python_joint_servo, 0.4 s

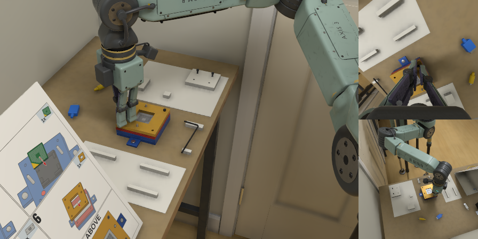R joints 78 110 -86 105 -70 88 161, 664 -187 46, 0 -1 -100, 73 -68 1, 5. Torso joints 547. Base. Camera 494 461 594, 6 -76 -64, -99 -10 3
arm.servo_j([1.366, 1.924, -1.501, 1.840, -1.219, 1.543, 2.804])
arm.gripper.move(0.005)
torso.move(0.547)
base.move(0.000, 0.000, 0.000)

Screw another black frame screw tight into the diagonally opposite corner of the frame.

arm.servo_j([1.368, 1.928, -1.505, 1.842, -1.213, 1.535, 2.849])
arm.gripper.move(0.020)
